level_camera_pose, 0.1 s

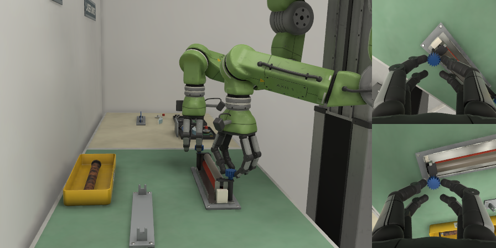R 28 293 1165, 0 100 0, -7 0 -100, 27, tips 19 -21 146, 18 21 146, -18 20 146, -18 -20 146. L 126 294 941, 0 100 0, -76 0 64, 25, tips 19 20 146, 18 -21 146, -18 -20 146, -18 20 146. Base. Camera 377, 0 19 98, 100 -2 0
R507573541500600500493500400027t500500500i500500500m500500500r500500500 L532573485500600500424500564025t500500500i500500500m500500500r500500500 B500500500

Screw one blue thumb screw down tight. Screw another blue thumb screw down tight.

R507573539500600500543500410026t500499500 L530573486500600500402500518025t500499500i500499500
